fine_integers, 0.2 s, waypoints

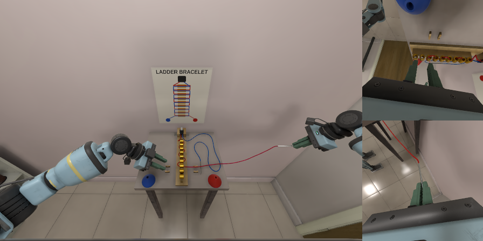R 510 -564 149, 25 25 -94, 95 -27 17, 3. L 431 82 110, 0 -71 -71, 99 -12 12, 25. Base. Head 0 40. Camera 137 0 621, 77 0 -64, 0 -100 0
51005,-56416,14884,-24066,-18614,-5477,343,43147,8227,11022,18836,15889,-6603,2546,0,0,0,1,6991

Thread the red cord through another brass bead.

51393,-59484,15389,-24337,-18741,-5386,43,43157,8238,10982,18836,15894,-6610,2546,1,0,0,1,6991
